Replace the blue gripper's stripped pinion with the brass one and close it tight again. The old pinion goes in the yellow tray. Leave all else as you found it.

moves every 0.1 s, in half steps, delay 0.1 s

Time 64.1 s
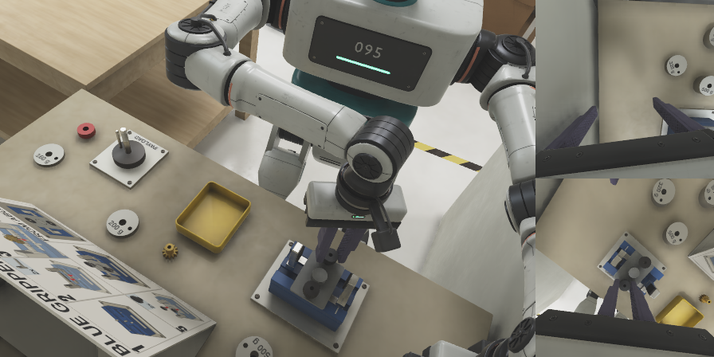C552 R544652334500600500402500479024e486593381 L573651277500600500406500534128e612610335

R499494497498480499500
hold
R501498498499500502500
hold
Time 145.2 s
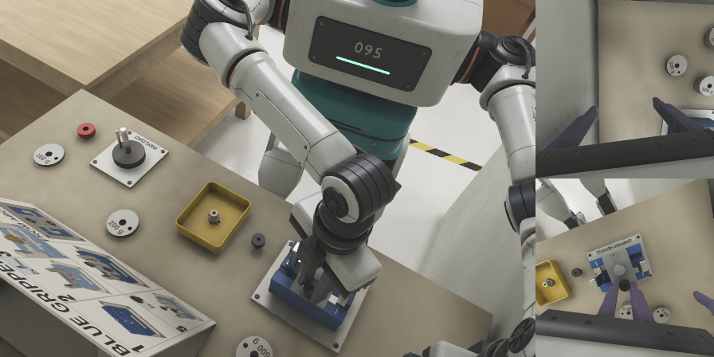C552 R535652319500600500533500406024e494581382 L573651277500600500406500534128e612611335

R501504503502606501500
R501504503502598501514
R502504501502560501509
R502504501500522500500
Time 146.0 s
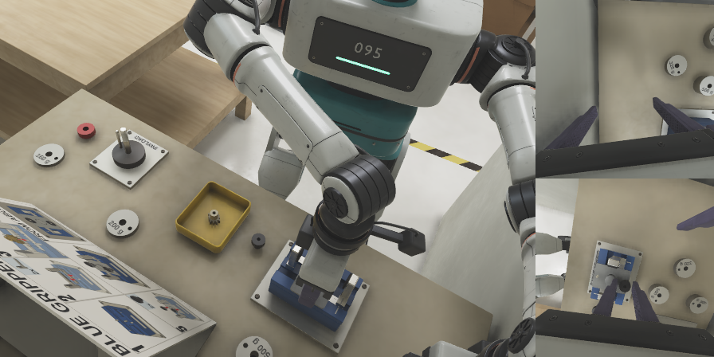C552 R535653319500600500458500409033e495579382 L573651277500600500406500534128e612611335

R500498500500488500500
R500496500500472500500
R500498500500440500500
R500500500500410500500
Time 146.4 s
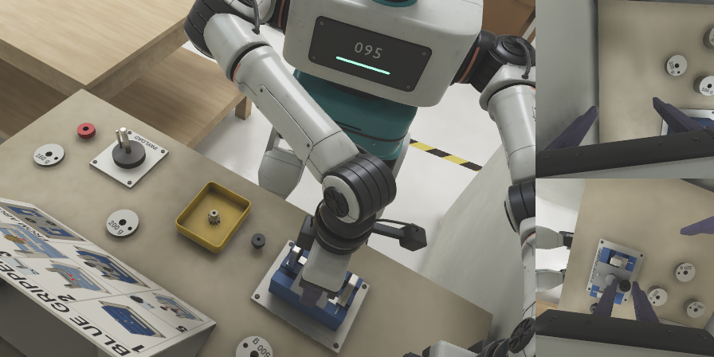C552 R535652319500600500474500404033e494580382 L573651277500600500406500534128e612610335

R500500500500396500500
R498500499500392500500
R500500500500392500500
R500500500500392500500
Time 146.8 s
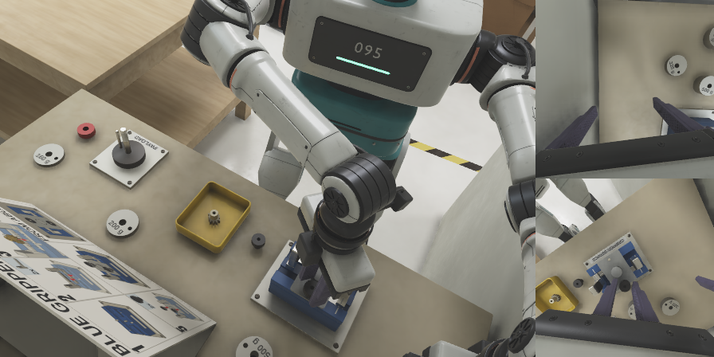C552 R535652319500600500550500413033e493583381 L573651277500600500406500534128e612610335

R501500498500394500500
R500500500500394500500
R502502501500392500500
R500500500498392499500
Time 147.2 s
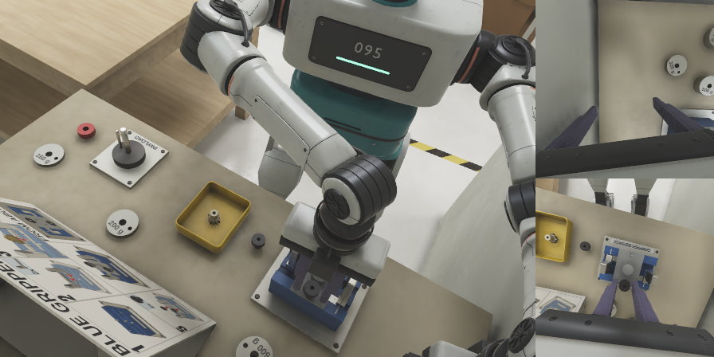C552 R535652319500600500597500477033e492586381 L573651277500600500406500534128e612611335

R500500500498394499500e496500500
R500500500500394500500
R500500500500392500500
R500500500500392500500
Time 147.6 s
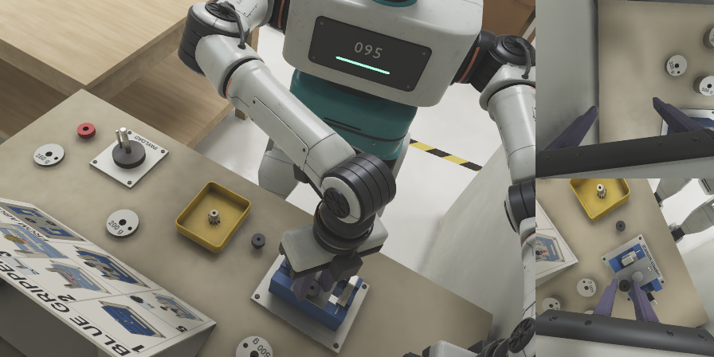C552 R535652319500600500584500555033e492587380 L573651277500600500406500534128e612610335

R498500499500392500500
R500500500500394500500
R500500500500394500500
R500500500500392500500
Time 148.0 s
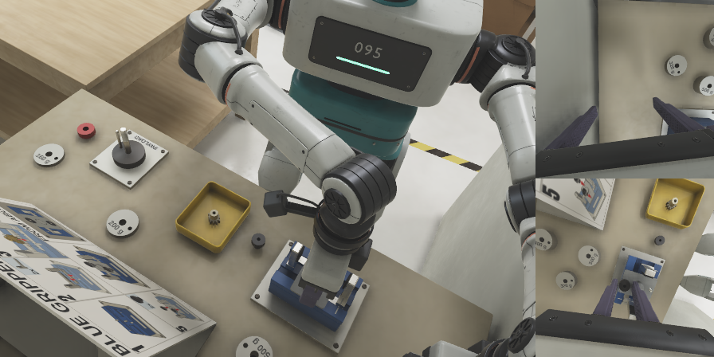C552 R535652319500600500507500600033e491589380 L573651277500600500406500534128e612611335

R500500500500392500500
R500500500500394500500
R500500500500394500500
R500502500500392500500
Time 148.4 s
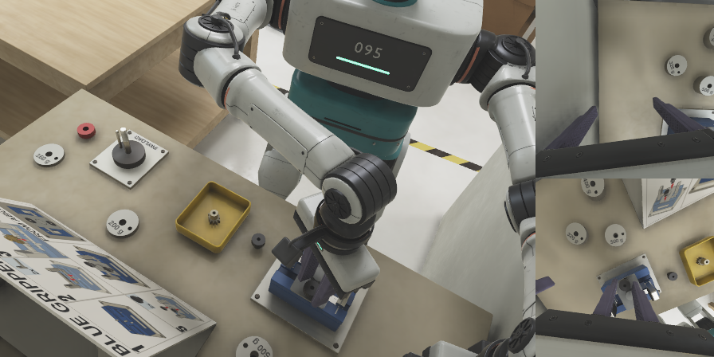C552 R535652319500600500432500574033e491591380 L573651277500600500406500534128e612610335

R500500500500392500500
R498500499500394500500
R500500500500394500500
R500500500500400500500
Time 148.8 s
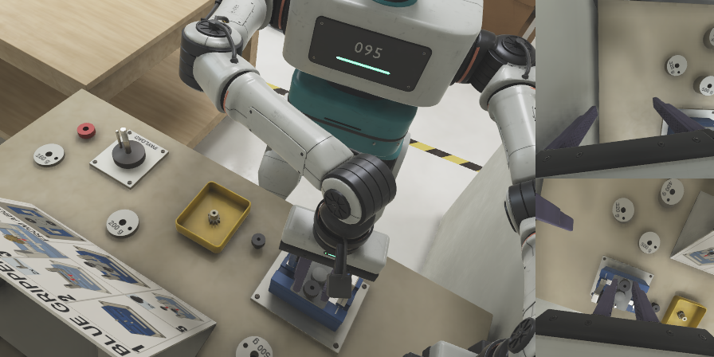C552 R535652319500600500400500501033e491592379 L573651277500600500406500534128e612610335

R500500500500436500500
hold
hold
R500500500500500500494
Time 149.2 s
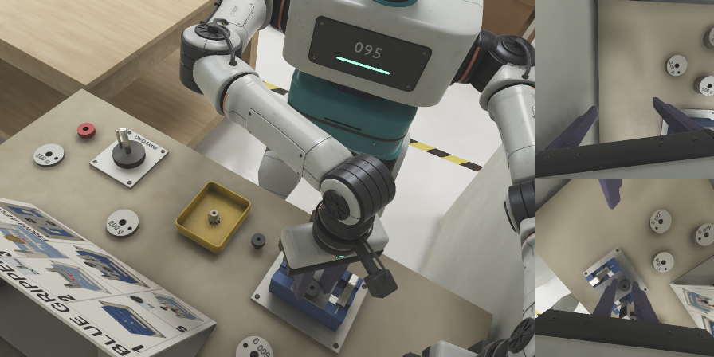C552 R535652319500600500404500473033e491593379 L573651277500600500406500534128e612610335

hold
hold
hold
R500500500500502500494
hold
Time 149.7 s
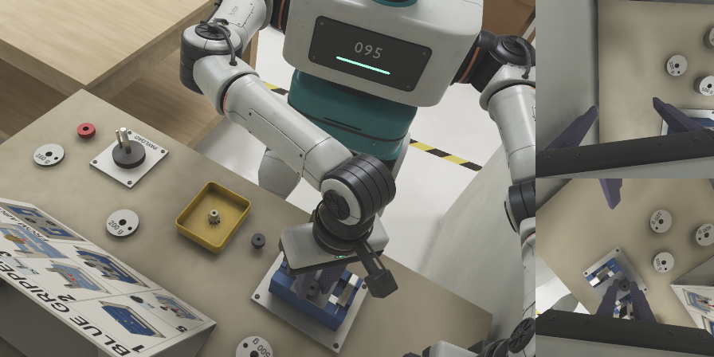C552 R535652319500600500404500473025e491593379 L573651277500600500406500534128e612610335

hold
R500500500500500500494
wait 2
R500500500500546500500
R500500500500592500500
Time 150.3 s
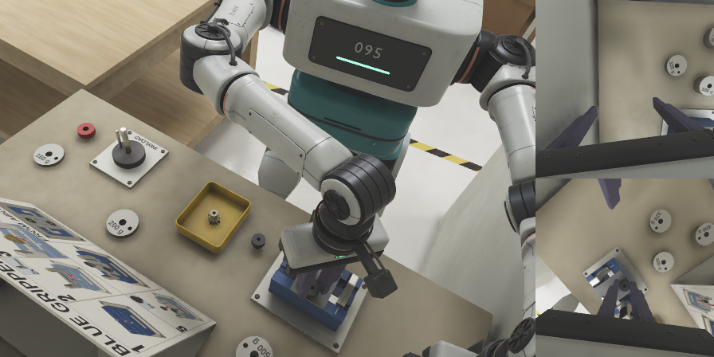C552 R535652319500600500401500487025e491593379 L573651277500600500406500534128e612610335

R500500500500608500500
R500500500500608500500e498488504
R500500500502608501500
R500500500502610501500
